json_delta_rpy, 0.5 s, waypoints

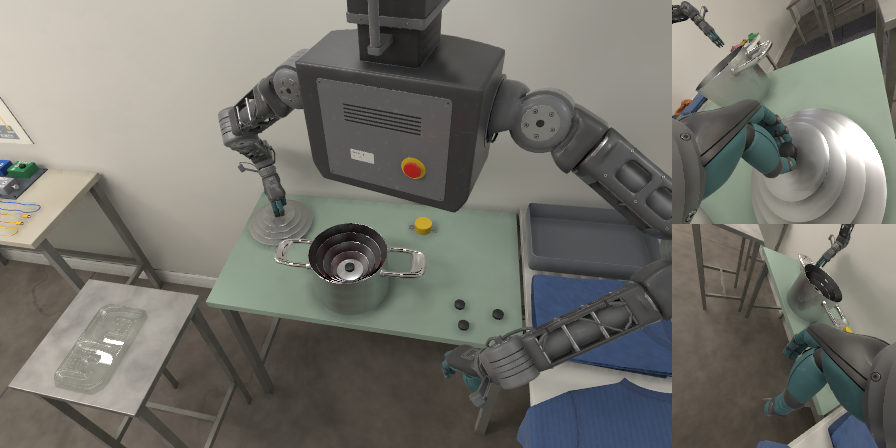R -241 -246 213, -7 -15 -99, 46 87 -17, 79, tips 15 0 124, 21 93 125, 4 94 126, -12 94 122. L 183 572 69, 0 -1 -100, 60 80 -1, 24, tips 15 -27 124, 24 -65 125, 5 -67 125, -10 -43 56. Base. Camera -692 -292 1171, 58 40 -71, 47 -87 -11

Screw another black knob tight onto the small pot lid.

{"right": {"position": {"x": -0.8, "y": -0.3, "z": 0.3}, "rotation": {"roll": 0.0, "pitch": 0.1, "yaw": 0.0}, "thumb": {"thumb_x": 0.0, "thumb_y": 0.1, "thumb_z": 0.0}, "index": {"index_x": 0.0, "index_y": -0.3, "index_z": -0.1}, "middle": {"middle_x": -0.1, "middle_y": 0.2, "middle_z": 0.0}, "ring": {"ring_x": 0.0, "ring_y": 0.2, "ring_z": 0.0}}, "left": {"position": {"x": -2.0, "y": -2.0, "z": -0.5}, "rotation": {"roll": 0.3, "pitch": 0.4, "yaw": 22.9}, "grip": 0.46, "thumb": {"thumb_x": -0.4, "thumb_y": 10.5, "thumb_z": 0.2}, "index": {"index_x": 0.2, "index_y": -10.0, "index_z": 0.0}, "middle": {"middle_x": 0.2, "middle_y": -8.6, "middle_z": 0.0}, "ring": {"ring_x": 0.0, "ring_y": 1.0, "ring_z": 5.0}}}
